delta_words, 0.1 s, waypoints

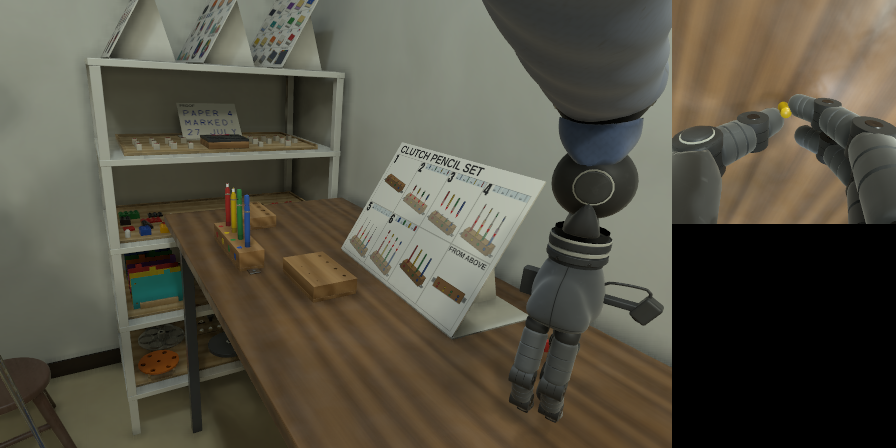R 273 353 443, 1 100 -1, -66 0 -75, 6, tips 0 -12 176, 15 13 179, -15 21 178. Base. Camera 412, 2 32 95, 100 -5 0

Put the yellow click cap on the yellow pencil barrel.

R left 18 up 6 away 26 ccw 1 tipleft 1 close 6t500504498i500493498m500500500 B500500500
